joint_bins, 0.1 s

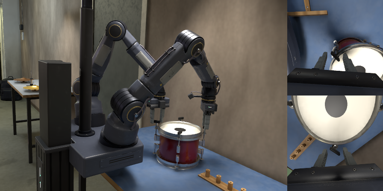R joints 2 38 5 88 -28 58 -123, 521 -220 203, 0 -1 -100, 62 78 -1, 46. L joints -66 46 -32 107 10 46 114, 347 -45 202, -1 0 -100, 99 -13 -1, 46. Torso joints 594. Base. Camera -455 -999 575, 58 79 -19, 81 -59 6

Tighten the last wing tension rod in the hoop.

135 129 138 128 122 131 89 13 121 132 117 128 140 130 161 13 128 128 128 128
